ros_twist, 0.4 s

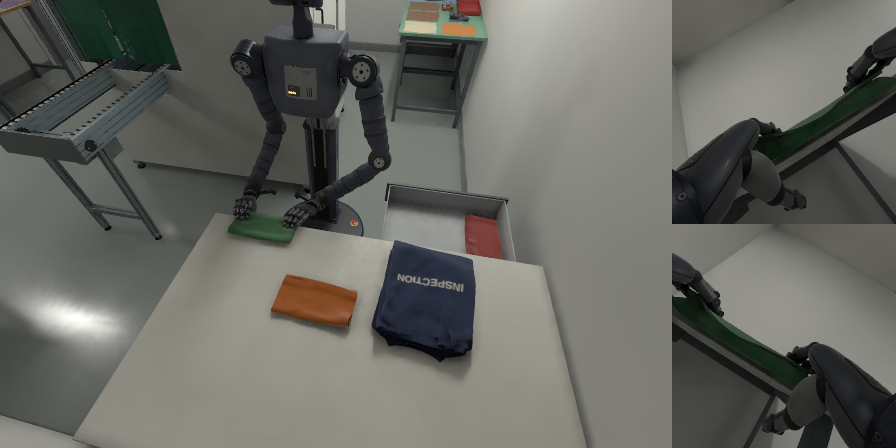R 474 -144 794, 89 26 -39, 37 11 92, 84, tips 15 -3 124, 21 97 126, 4 97 125, -13 97 122, -28 97 106. L 469 33 793, 90 -22 -39, -37 9 -92, 85, tips 15 4 124, 21 -96 126, 4 -97 126, -12 -97 122, -28 -95 107. Base. Camera 1228 420 1767, -64 -17 -75, -25 97 -1

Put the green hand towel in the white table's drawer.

right_twist: {linear: {x: -0.003, y: 0.001, z: 0.029}, angular: {x: 0.00, y: 0.00, z: 0.00}}
right_gripper: {position: 0.071}
right_thumb: {thumb_x: 0.000, thumb_y: 0.020, thumb_z: 0.000}
right_index: {index_x: 0.000, index_y: -0.017, index_z: -0.001}
right_middle: {middle_x: 0.000, middle_y: -0.014, middle_z: -0.001}
right_ring: {ring_x: 0.001, ring_y: -0.020, ring_z: 0.000}
right_little: {little_x: 0.002, little_y: -0.032, little_z: 0.010}
left_twist: {linear: {x: -0.002, y: -0.002, z: 0.028}, angular: {x: 0.00, y: 0.00, z: 0.00}}
left_gripper: {position: 0.072}
left_thumb: {thumb_x: 0.000, thumb_y: -0.020, thumb_z: 0.000}
left_index: {index_x: 0.000, index_y: 0.011, index_z: -0.002}
left_middle: {middle_x: 0.000, middle_y: 0.011, middle_z: -0.001}
left_ring: {ring_x: -0.002, ring_y: 0.016, ring_z: -0.001}
left_little: {little_x: 0.002, little_y: 0.029, little_z: 0.011}
cmd_vel: {linear: {x: 0.000, y: 0.000}, angular: {z: 0.000}}
